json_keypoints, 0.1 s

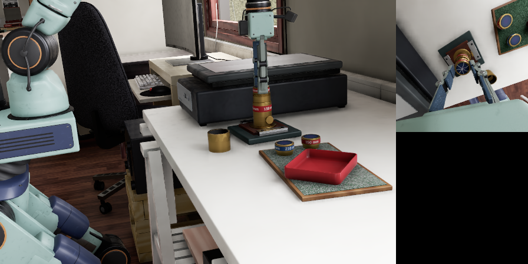R 582 -31 878, -1 0 -100, -27 -96 0, 46. Base. Camera 39 -1205 1110, 28 92 -26, 95 -31 -7
{"arm": {"points": [583.1, -30.9, 998.5, 591.0, 0.8, 878.4, 573.1, -62.9, 878.6]}, "base": [0.0, 0.0, 0.000]}

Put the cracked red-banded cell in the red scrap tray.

{"arm": {"points": [583.2, -31.0, 998.5, 590.1, -3.1, 878.4, 574.3, -59.2, 878.6]}, "base": [-0.1, 0.0, 0.000]}
